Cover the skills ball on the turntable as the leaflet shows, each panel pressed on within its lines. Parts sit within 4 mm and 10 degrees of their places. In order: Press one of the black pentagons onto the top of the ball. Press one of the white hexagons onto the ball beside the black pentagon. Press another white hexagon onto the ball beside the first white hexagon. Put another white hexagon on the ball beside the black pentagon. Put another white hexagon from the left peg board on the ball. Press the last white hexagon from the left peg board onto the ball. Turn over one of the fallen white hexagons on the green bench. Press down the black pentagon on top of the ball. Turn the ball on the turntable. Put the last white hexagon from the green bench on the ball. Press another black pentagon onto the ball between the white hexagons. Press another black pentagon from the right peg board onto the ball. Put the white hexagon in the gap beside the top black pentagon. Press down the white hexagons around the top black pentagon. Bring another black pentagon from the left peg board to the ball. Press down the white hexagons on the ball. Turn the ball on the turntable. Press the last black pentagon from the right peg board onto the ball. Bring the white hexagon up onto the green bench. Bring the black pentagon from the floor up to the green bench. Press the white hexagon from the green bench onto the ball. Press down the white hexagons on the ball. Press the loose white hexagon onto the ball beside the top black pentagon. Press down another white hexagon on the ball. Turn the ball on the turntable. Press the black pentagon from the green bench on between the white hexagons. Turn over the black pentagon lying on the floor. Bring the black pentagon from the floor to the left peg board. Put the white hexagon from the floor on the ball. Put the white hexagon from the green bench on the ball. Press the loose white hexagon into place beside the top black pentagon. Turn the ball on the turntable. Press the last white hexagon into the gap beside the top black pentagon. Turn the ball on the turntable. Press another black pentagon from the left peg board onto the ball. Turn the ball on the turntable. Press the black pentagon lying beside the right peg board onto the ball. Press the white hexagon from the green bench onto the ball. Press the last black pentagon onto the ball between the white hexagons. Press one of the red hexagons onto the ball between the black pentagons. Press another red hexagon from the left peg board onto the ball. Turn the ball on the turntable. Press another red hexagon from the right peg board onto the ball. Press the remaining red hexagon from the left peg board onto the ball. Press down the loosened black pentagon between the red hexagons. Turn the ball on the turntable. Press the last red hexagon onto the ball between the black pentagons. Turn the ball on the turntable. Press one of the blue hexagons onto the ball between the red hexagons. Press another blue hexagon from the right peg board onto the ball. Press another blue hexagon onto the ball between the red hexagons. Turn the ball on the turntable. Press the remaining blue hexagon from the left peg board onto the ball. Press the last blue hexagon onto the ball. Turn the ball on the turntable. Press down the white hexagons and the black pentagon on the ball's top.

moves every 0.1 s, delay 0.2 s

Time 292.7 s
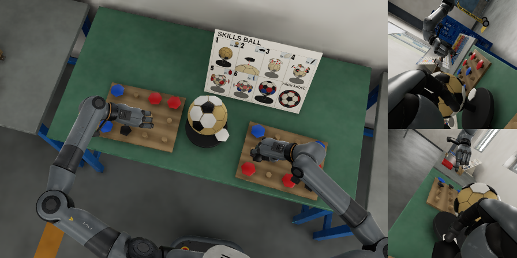C571 R562846341478597508411477540013t515527623i525567625m506545564r486543556e643804254 L458842373542588525410535527017t517477624i526431625m506456575r487460566e402791287

R484484510510490499500 L478511508488485501500
R483484510509490500500 L479512507488485501500
R483486510509490500500t502508498i499492498e492503517 L479512507489484501500e500498501
R483487511510490499500t502507498i499493498e492502517 L480513507488484501500e500497502
R484488511510490499500t502509498i499491498e491502517 L481512507488485501500
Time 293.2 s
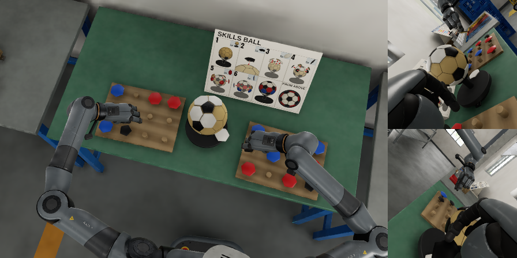C571 R553836347477595521405473518013t515527623i525567625m506545564r486543556e639807263 L446848377534593514407536492017t517477624i526431625m506456575r487460566e402792286

R484489511509490499500t502507498i499493498 L482513507488485501500
R484490510509490499500t502509498i499491498 L483513507488485502500
R485492510510490499500t502508498i499492498 L484514506488485502500
R486493510510490499500t502507499i500493498 L486514505489485501500
R486494510510490499500t502509498i499491497 L487514505489484501500
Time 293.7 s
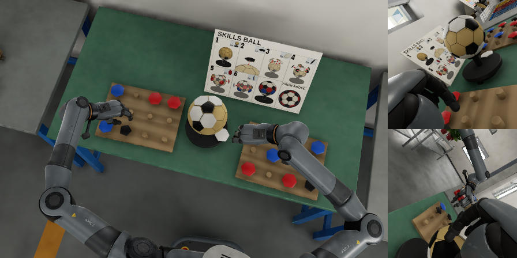C571 R544830354473591533404474494013t516527623i525567625m506545564r486543556e634809273 L436856380530595501414527458017t517477624i526431625m506456575r487460566e403792288

R487497509509490499500t502507499i500493498 L488514504488484501500
R488499508509490499500 L490514503488485501500
R489500508509491499500 L492514503488485501500
R490501508509491499500 L494514502489485502500
R492503507508492499500 L496513501489486502500
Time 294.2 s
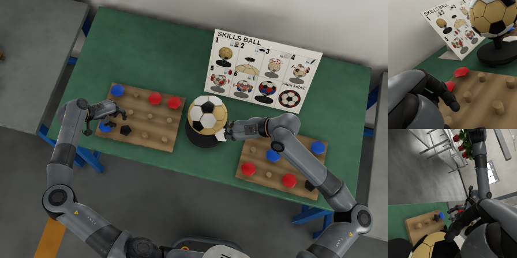C571 R536828359468584543407479471013t516526624i525567625m506545564r486543556e628811280 L429864382530594487430513430017t517477624i526431625m506456575r487460566e404794290

R493504506507493500500 L497512500490487501500
R494506505506494500500 L499511499492490501500
R495507504504495499500 L501510499494492501500
R496506503503497499500 L503509498496495500500
R497505503 L503508498498497500500e501499502
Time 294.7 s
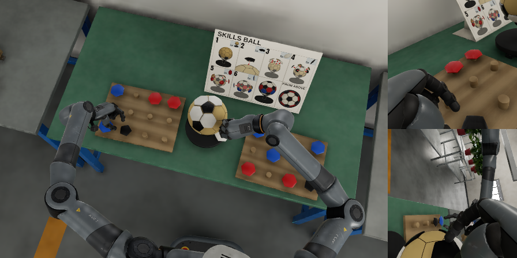C571 R532830363462578549411485456013t516526624i525567625m506545564r486543556e623814284 L428871382532592476448496415017t517477624i526431625m506456575r487460566e405794292

L502505498
R500501500
hold
hold
hold
hold
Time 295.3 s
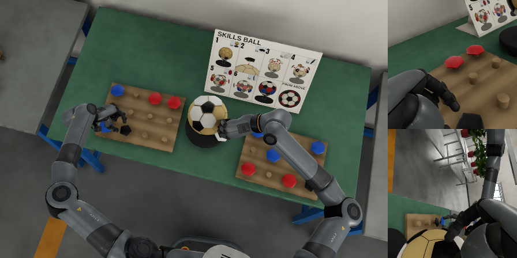C571 R531832364462578550412486454013t516526624i525567625m506545564r486543556e622815285 L429873381533591475452493413017t517477624i526431625m506456575r487460566e405794292

L500499500
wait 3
R496503500497501498500 L503502498
R491506501493503496500 L507505496
R490506502493503495500 L508507495
R491506502495503496500 L506506496
R494505502497502498500 L506506497
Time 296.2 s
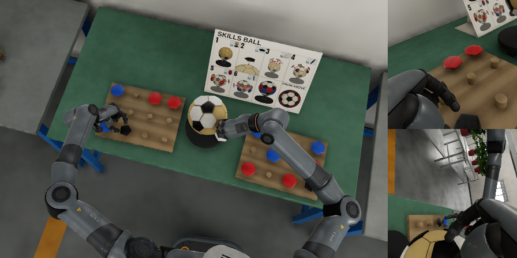C571 R529834364465581547411486457013t516526624i525567625m506545564r486543556e620814287 L430874381533591475452493413017t517477624i526431625m506456575r487460566e405794291

R497503503t501506498r500500501 L506506497
R499502502 L504505498
R499501501 L501505499
R499501502t501507499 L500505500
R499501502t501508498i499492498 L499504501
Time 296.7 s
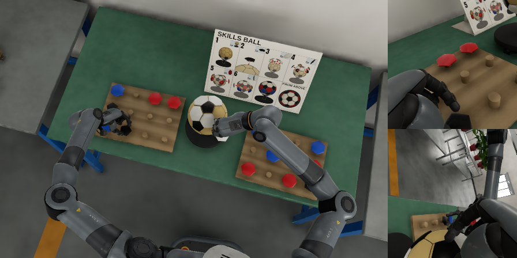C571 R526836365469585543409488460013t516526623i525567625m506545564r486543557e617813290 L433878379533591475452493413017t517477624i526431625m506456575r487460566e405795291

R499501502t501510498i499491498 L500503501
Rt502512497i499489497
Rt502514497i499487496 L500501500
Rt503516496i499485495 Lt500497500i500503500
Rt503518495i499484494 Lt500495499i500504499
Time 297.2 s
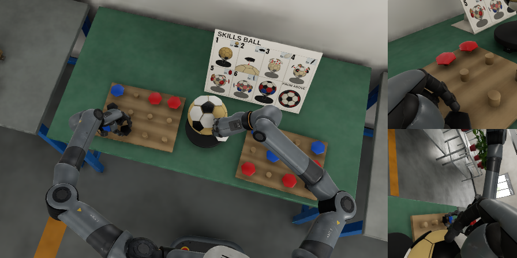C571 R526836365469585543409488460013t516526623i525566625m506545564r486543557e617813290 L433879379533591475452494413017t517477624i526431625m506456575r487460566e405796291

Ri499484495 Lt501488497i499511497m500500498r500500498
Rt503517495 Lt501483496i499515495m500500497r500500497
Lt501491498i500509498
Lm500500497r500500497
Lt502491498m500500497r500500497
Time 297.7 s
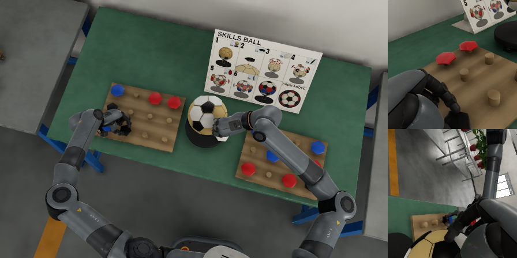C571 R526836365469585543409488460013t516526623i525566625m506545564r486543557e617813290 L433879379533591475452494413011t516473623i525434624m506456573r487460565e405796291

Rt503516496i499486495 Lm500500497
Lm500500497r500500497
hold
Lm500500497r500499497
Rt503517495i499484495
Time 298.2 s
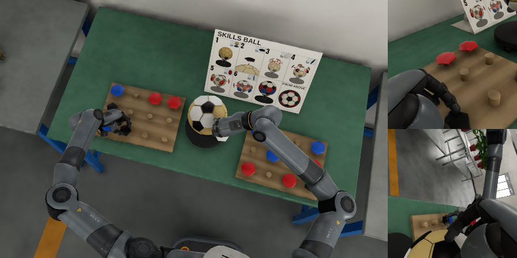C571 R526836365469585543409488460013t516526623i525566624m506545564r486543557e617813290 L433879379533591475452494413011t516473623i525434625m506456568r487460560e405796291

L499502502t501492498m500500497r500499498
hold
hold
Lt501490498i499509497m500499499r500499499
Lt501489498i499510497
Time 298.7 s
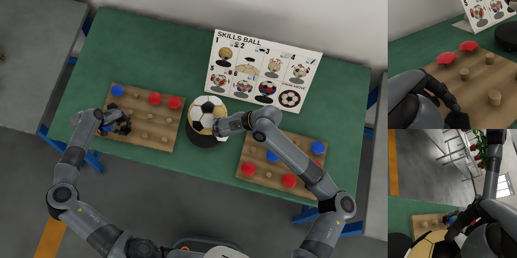C571 R526836365469585543409488460013t516526623i525566625m506545564r486543557e617813290 L433879379533591475452493413011t516473623i525435625m506456564r487458557e405796291

R500500501 Lt501489497
R501499499
R502495498t503514497i499487496r500500499 Lt501489497i499509497
R502489498t502508499i499492498 Lt501490498
R502487499t502506499i499494499
R501490499 Lt501489497
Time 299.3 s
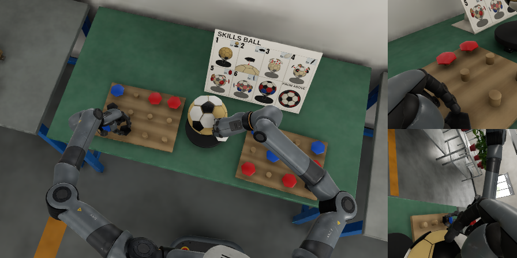C571 R527835365469585543409488460013t515527623i525566625m506545564r486543557e617813290 L433879379533591475452493413012t517473623i525435625m506455564r486458556e405796291

R501494499t502505499i500495499r500500501 Lt501488497i499510497
R500497499t502504499m500500501
Ri500496499m500499502r500500502 Lt501487497i499511497
Rt501503499i500497499r500499502
Rm500499502r500499502
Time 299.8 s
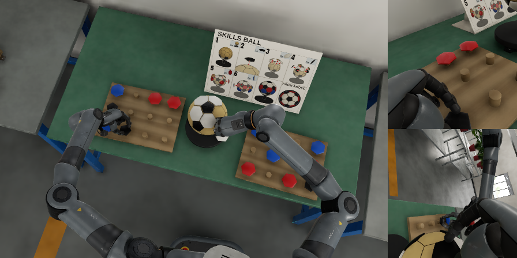C571 R528831364469585543409488460013t516527623i525566625m506545564r486543557e618811290 L433879379533591475452493413012t517474623i525435624m506455564r486458556e405796291

R500503501m500500502r500499502 Lt501488497i499510497
R500507501499499499500t501505499i500495498e500497501 Lt501490497i499509497
R499509501t501506499i499494498m500500499r500500499e499499501 Lt501491498i499508498
R499508501t501507499i499493498r500501498 Li499507498
R499509501499500500500m500500497
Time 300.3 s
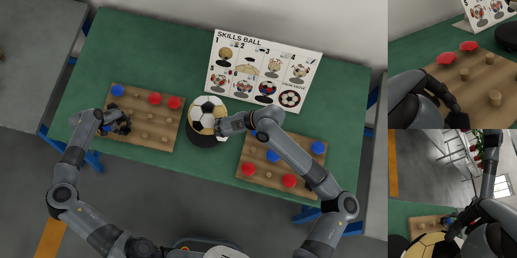C571 R528832364470585543409488459013t516526623i525567625m506544567r487541560e618811290 L433879379533591475452493413012t517473623i525435625m506455564r486458556e405796291

R499508501m500501498r500501498
R498507502
R498504503 Lt501491498
R498502503
R498501503
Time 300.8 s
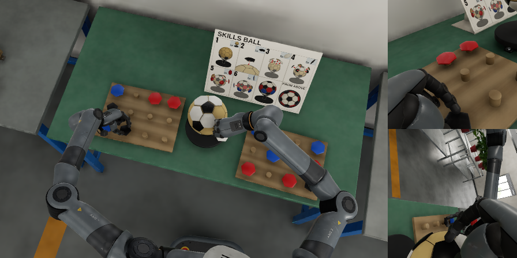C571 R527836364470586542410488459013t516526623i525566624m506545564r486543557e617812290 L433879379533591475452493413012t517474623i525435625m506455564r486458556e405796292

R499501502
R499501502
hold
hold
Rt501508498i499492498
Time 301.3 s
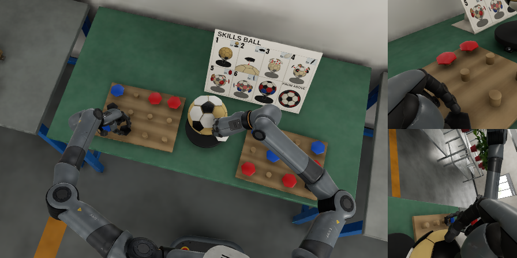C571 R526837366470586542409488459013t516526623i525566624m506545564r486543556e616813291 L433879379533591475452493413012t517474623i525435625m506455564r486458556e405796292

R499501502t501506499i500495499m500499502r500499502
Rt501501500i500499500m500500506r500499505
R498502502t500498500i500501500m500498508r500497507
R498502503i500502500m500500509r500498507
R498502503t500498500r500499505
Rt500498500r500500503
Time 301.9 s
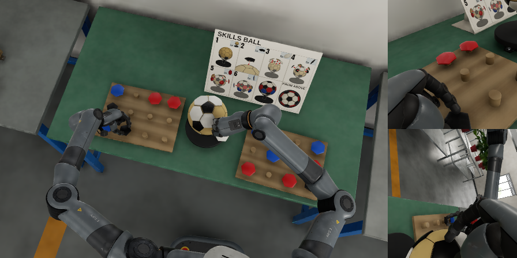C571 R526837366470586542409488459013t517526624i525567625m506544569r487541561e616813291 L433879379533591475452493413012t517473623i525435625m506455564r486458556e405796292

Ri500503501m500500501
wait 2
R499502502t500497501i501504501
R499501501i501505501
R499501501
R500501500
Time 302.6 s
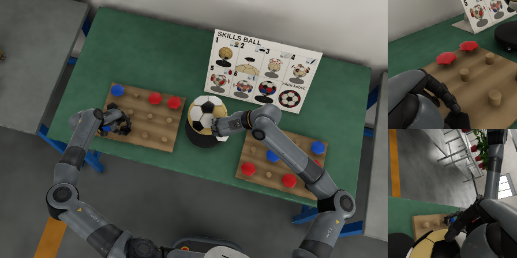C571 R526837366470586542410488459016t517523624i525567625m506544575r487540566e616813291 L433879379533591475452493413012t516473623i525435625m506455564r486458556e405796292

R501500499
R501499499t499500500
Rt500501500i500498500
hold
R500500500t500502499
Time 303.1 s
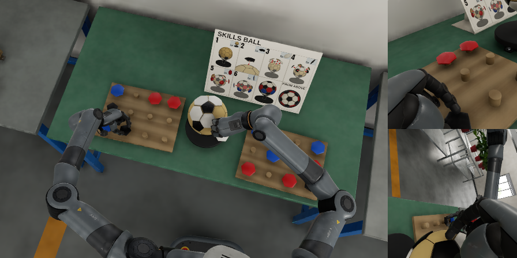C571 R527837365470586542410488459020t517522624i526572625m506544575r487540566e617813291 L433879379533591475452493413012t517473623i525435625m506455564r486458556e405796291

hold
Rt500500499
R501499499t500499500
R503498496
R505497493
R507495491
R512491486498503501500
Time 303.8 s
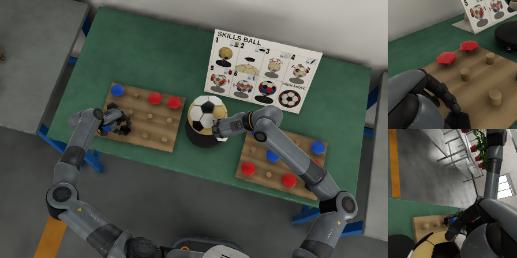C571 R528836364470586542409488459018t517523623i526570625m506544575r487540566e618813290 L433879379533591475452493413012t517473623i525435625m506455564r486458556e405796291

R516489482496507502500t500498500i500502499
R519490481493512504500t500496500i500505499
R519491483490516506500t500496500e525493474
R518494487489519507500i500503500e523492474
R517497491488521508500e520494474
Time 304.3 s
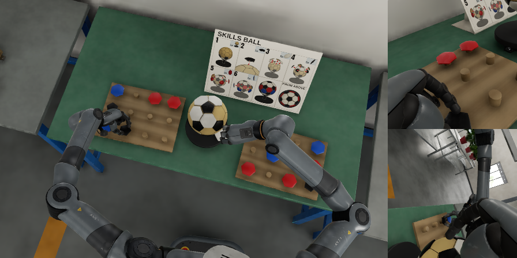C571 R536831355472587539405481474021t517520623i526573624m506544575r487540566e627812282 L433879379533591475452493413012t517473623i525435625m506455564r486458556e405796292

R516501494487522508500e516497476
R515503497488522508500
R513506501488522508500
R512509503488522508500
R510511506488522508500
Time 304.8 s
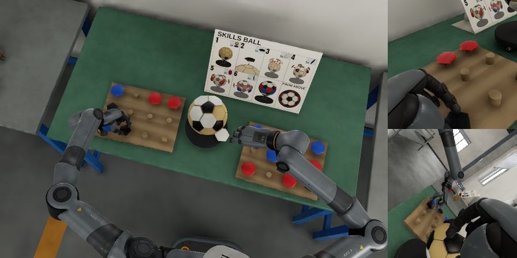C571 R545831351473591530408466519024t517519623i526574625m506544575r487540566e637808268 L433879379533591475452493413012t517473623i525435625m506455564r486458556e405796292

R509513508488523508500
R507516510488523508500
R505518510488522508500
R503519512488522508500
R502521513487523508500
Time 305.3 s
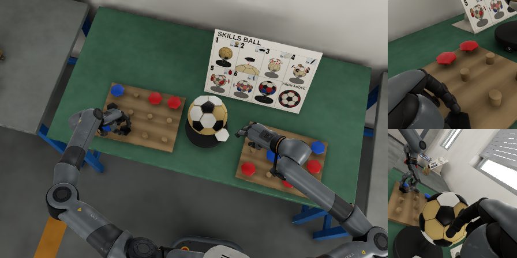C571 R550838354469593521431463563024t517519623i526574625m506544575r487540566e639810262 L433879379533591475452493413012t517473623i525435625m506455564r486458556e405796292

R500523514487523508500
R497524514488522507500
R495525515488523507500
R494526514488523508500
R492527513488523508500
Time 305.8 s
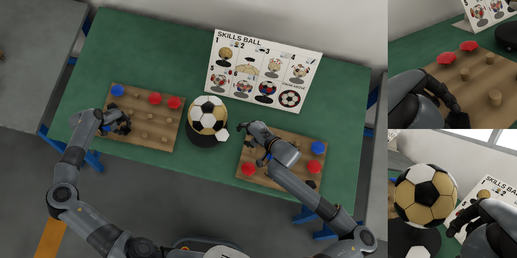C571 R549850361463592513469475592024t517519623i526574625m506544575r487540566e633823264 L433879379533591475452493413012t517473623i525435625m506455564r486458556e405796291

R490528512488522507500
R488526511489520507500
R487524509491518506500
R487522507493515504500
R487520506495510503500
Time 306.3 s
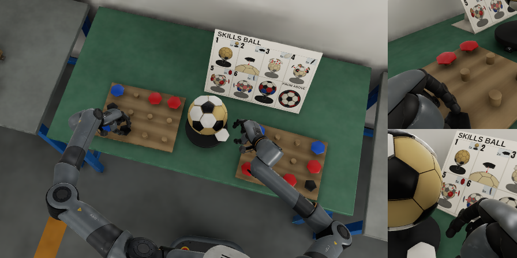C571 R544864368454588509511495599024t517519623i526574625m506544575r487540566e620838268 L433879379533591475452493413012t517473623i525435625m506455564r486458556e405796291

R489516504497506502500
R492511502
R496505501
hold
hold
